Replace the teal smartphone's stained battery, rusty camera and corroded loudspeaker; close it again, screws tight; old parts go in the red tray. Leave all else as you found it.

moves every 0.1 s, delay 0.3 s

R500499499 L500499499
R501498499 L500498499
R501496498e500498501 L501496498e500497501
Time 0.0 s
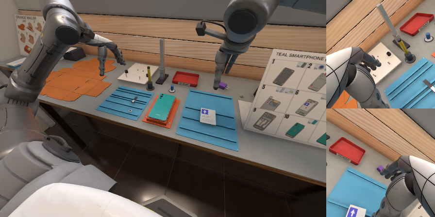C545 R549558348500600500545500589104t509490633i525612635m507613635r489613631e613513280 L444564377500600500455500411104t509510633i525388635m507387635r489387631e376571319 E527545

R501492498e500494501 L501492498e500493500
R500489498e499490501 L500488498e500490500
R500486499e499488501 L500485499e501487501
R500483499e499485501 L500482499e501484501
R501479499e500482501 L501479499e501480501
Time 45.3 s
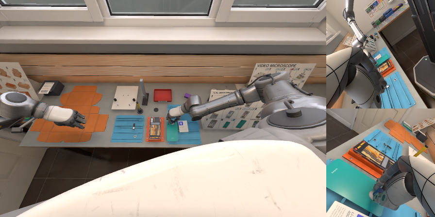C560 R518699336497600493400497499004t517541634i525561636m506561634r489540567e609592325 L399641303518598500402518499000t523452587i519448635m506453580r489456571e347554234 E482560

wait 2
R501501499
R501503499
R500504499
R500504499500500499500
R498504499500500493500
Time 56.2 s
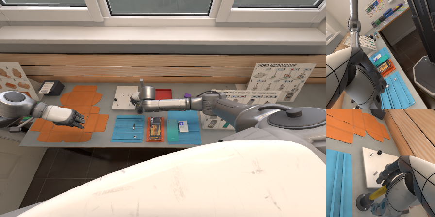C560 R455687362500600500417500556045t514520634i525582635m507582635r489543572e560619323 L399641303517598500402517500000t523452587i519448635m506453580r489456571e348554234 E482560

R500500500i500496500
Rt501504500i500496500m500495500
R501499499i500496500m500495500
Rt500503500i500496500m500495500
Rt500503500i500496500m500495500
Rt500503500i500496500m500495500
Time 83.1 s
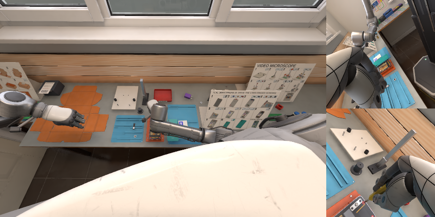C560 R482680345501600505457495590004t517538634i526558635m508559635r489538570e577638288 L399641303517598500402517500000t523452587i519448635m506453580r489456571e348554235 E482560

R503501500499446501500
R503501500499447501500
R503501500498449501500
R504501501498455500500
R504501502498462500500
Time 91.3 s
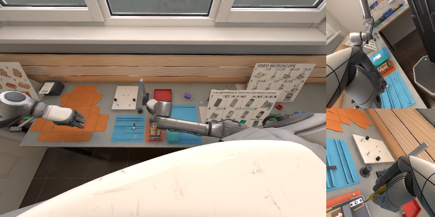C560 R482680345500600506423496564004t517538634i526558635m508559635r489538570e588628303 L399641303517598500402517500000t523452587i519448635m506453580r489456571e348554235 E482560

R504501501498455501500
R504501502498461500500
R504500502499467499500
R504500502499471499500
R503500500499470499500
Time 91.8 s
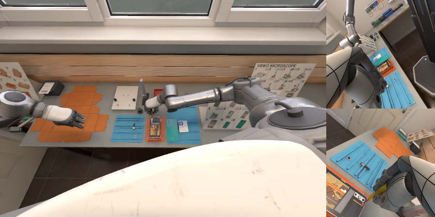C560 R482680344495600503402496480004t517538633i526558635m508559635r489538570e585592338 L399641303517598500402517500000t523452587i519448635m506453580r489456571e347554235 E482560

R501500499498465499500
R501500499499458498500
R500501498499451498500
R500500499500447498500
R500500499500446498500
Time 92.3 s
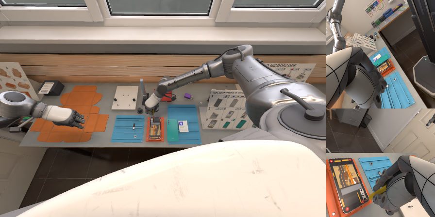C560 R482680345495600500430497429004t517538634i526558635m508559635r489538570e569583347 L399641303517598500402517500000t523452587i519448635m506453580r489456571e348554234 E482560

R500501499500446498500
R501501499501446498500
R501500499501445499500
R501500499502445499500
R501501500502446499500
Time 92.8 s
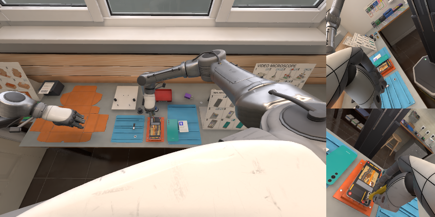C560 R482680344497600497516498401004t517538634i526558635m508559635r489538570e544585346 L399641302517598500402517500000t523452587i519448635m506453580r489456571e348554234 E482560

R501501500502446499500
R501501499501451500500
R501500499501461500500
R501500500501476500500
R501501500501489499500
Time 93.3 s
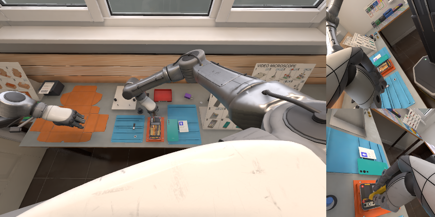C560 R483680344500600498591499458004t517538634i526558635m508559635r489538570e530584344 L399641303517598500402517500000t523452587i519448635m506453580r489456571e348554234 E482560

hold
hold
R501498499
R501496499501501501500
R501494500501508501500
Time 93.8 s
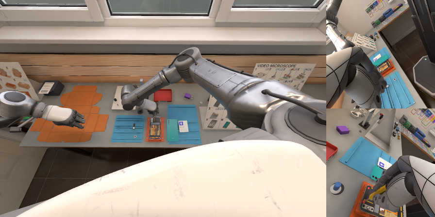C560 R483680345501600498599499486004t517538634i526558635m508559635r489538570e528583344 L399641303517598500402517500000t523452587i519448635m506453580r489456571e348554234 E482560

R501493500500517500500
R501494500500532500500
R501496500500544500500
R502498500500551500500e518508501
R502499500500554500500
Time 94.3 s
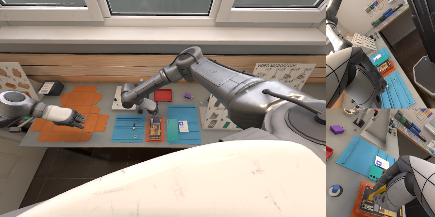C560 R482678344500600499595499469004t517538634i526558635m508559635r489538570e530583345 L399641303517598500402517500000t523452587i519448635m506453580r489456571e348554234 E482560

R502500499500555500500
R502499499500555501500e539506503
R502499500500555501500
R501499500500555501500
R501499500500556501500e552503497
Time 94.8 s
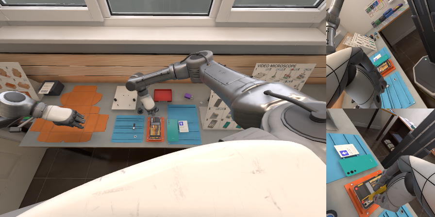C560 R482678344501600500531500405004t517538634i526558635m508559635r489538570e546586346 L399641302517598500402517500000t523452587i519448635m506453580r489456571e348554234 E482560

R502499500500556501500
R502500500501554501500
R502500499501553501500
R501499498500552502500e546524475
R500499497500551503500
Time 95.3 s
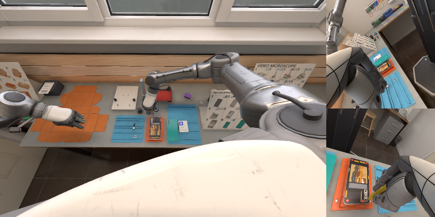C560 R482678345502600500437501422004t517538634i526558635m508559635r489538570e571587344 L399641302517598500402517500000t523452587i519448635m506453580r489456571e348554234 E482560

R500499497501550502500e535559448
R500499498502549502500
R501500499502542502500
R501499499502530501500
R500499499502516500500
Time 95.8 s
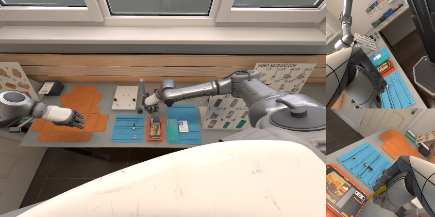C560 R482677345502600499400502503004t517538634i526558635m508559635r489538570e590608324 L399640302517598500402517499000t523452587i519448635m506453580r489456571e347554234 E482560

R500500499502506500500
R501500500
hold
hold
hold
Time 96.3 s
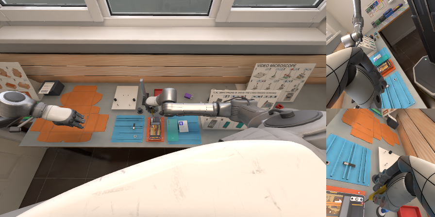C560 R482677345500600500408500539004t517538634i526558635m508559635r489538570e590619313 L399641303518598500402517500000t523452587i519448635m506453580r489456571e348554234 E482560

hold
R501499498
hold
hold
R502499498502500502500
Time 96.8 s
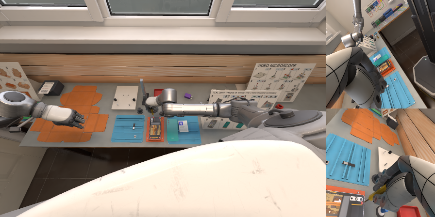C560 R482677345500600500408500539004t517538634i526558635m508559635r489538570e590619313 L399640303517598500402517500000t523452587i519448635m506453580r489456571e347554234 E482560

R502500497504500503500
R502501498
R501503499
R501504499
R501504499
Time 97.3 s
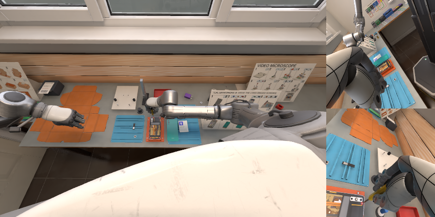C560 R482678345498600504408497539004t517538634i526558635m508559635r489538570e591621311 L399640303517598500402517500000t523452587i519448635m506453580r489456571e347554234 E482560

hold
hold
hold
hold
hold
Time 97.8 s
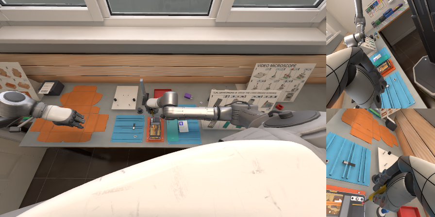C560 R482679344498600504408497539004t517538634i526558635m508559635r489538570e591621310 L399640303517598500402517500000t523452587i519448635m506453580r489456571e347554234 E482560

R502499501
hold
hold
hold
R501499498
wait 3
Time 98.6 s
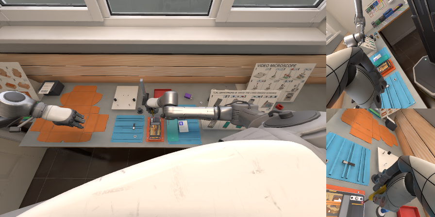C560 R482679345498600504408497539004t517538634i526558635m508559635r489538570e591621310 L399640303517598500402517500000t523452587i519448635m506453580r489456571e347554234 E482560

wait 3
R501500499
R501501499
R501502499
R501504499
hold
hold
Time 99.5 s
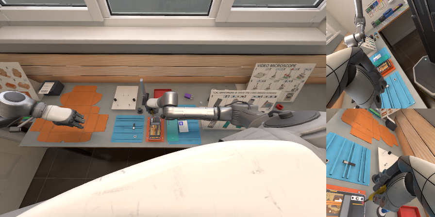C560 R482680344498600504408497539004t517538634i526558635m508559635r489538570e591621310 L399640303517598500402517500000t523452587i519448635m506453580r489456571e347554234 E482560

R502502500500494500500
R502502500500484500500
R502502500500472500500
R502502499499461500500
R503501500499457500500
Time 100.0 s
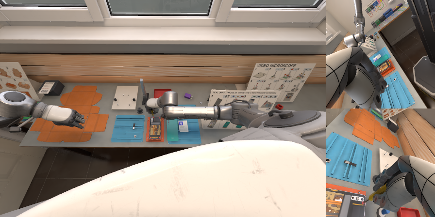C560 R482680345497600504404496529004t517538634i526558635m508559635r489538570e592618314 L399641303517598500402517500000t523452587i519448635m506453580r489456571e347554235 E482560

R504501502499461500500
R504501502499466499500
R503500501499469499500
R502500500499466499500
R502500499498461499500
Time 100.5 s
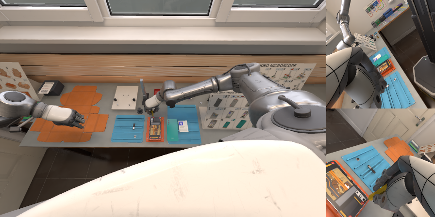C560 R482680345496600503407497462004t517538633i526558635m508559635r489538570e582587342 L399641303517598500402517500000t523452587i519448635m506453580r489456571e348554234 E482560

R501500498498454499500
R501500498499449499500
R500501499500446499500
R500501499501445498500
R500500499501445498500
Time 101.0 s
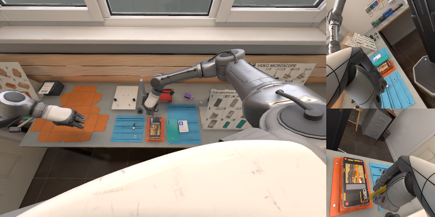C560 R482680345496600499449497414004t517538634i526558635m508559635r489538570e568584346 L399640303517598500402517500000t523452587i519448635m506453580r489456571e347554234 E482560

R501501499501446498500
R501501500502446499500
R501501499502445499500
R501501499502445499500
R501501499502445499500
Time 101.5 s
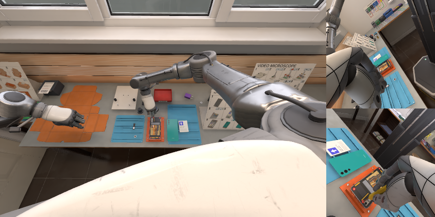C560 R483680344498600498551499414004t517538634i526558635m508559635r489538570e539586345 L399641303517598500402517500000t523452587i519448635m506453580r489456571e348554234 E482560

R501501500502451500500
R501501499501461500500
R502501499501475500500
R501501499501489500500
hold
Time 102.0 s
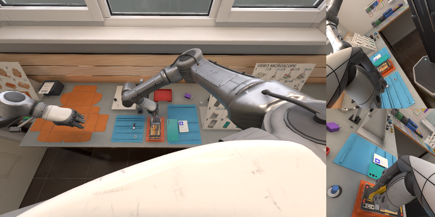C560 R483680345500600499599500485004t517538634i526558635m508559635r489538570e529583345 L399640303517598500402517500000t523452587i519448635m506453580r489456571e348554234 E482560

R501501500
hold
R501498499
R501496499
R501493500
R501492500
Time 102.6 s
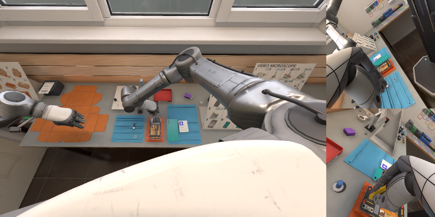C560 R483680344500600499600500495004t517538634i526558635m508559635r489538570e529582345 L399640303517598500402517500000t523452587i519448635m506453580r489456571e348554234 E482560

R501493499
R502496499
hold
hold
hold
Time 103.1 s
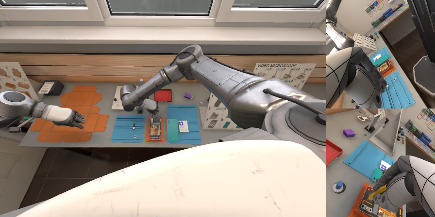C560 R482677344500600499600500495004t517538634i526558635m508559635r489538570e529581345 L399640303517598500402517500000t523452587i519448635m506453580r489456571e348554234 E482560

R501500499500506500500
R501499499500515500500
R501499499500528501500
R501499500500539501500
R502500500499546501500
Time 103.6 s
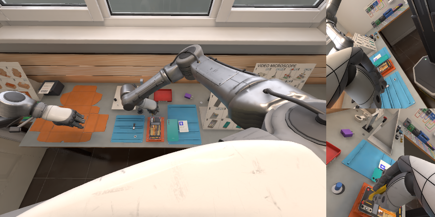C560 R483677344500600499599500485004t517538634i526558635m508559635r489538570e530581345 L399640303517598500402517500000t523452587i519448635m506453580r489456571e348554234 E482560

R502499500499549501500e519508501
R502499500499551501500
R501499500500552501500
R502499499500552501500e539507501
R502499499499552502500
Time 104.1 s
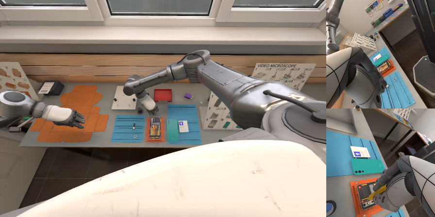C560 R482677344499600500564501424004t517538634i526558635m508559635r489538570e536585345 L399640302517598500402517500000t523452587i519448635m506453580r489456571e348554234 E482560

R502499500499552502500e547505498
R502499500500551501500
R501499500500551501500
R501499499500552502500e548503491
R502500499501552502500
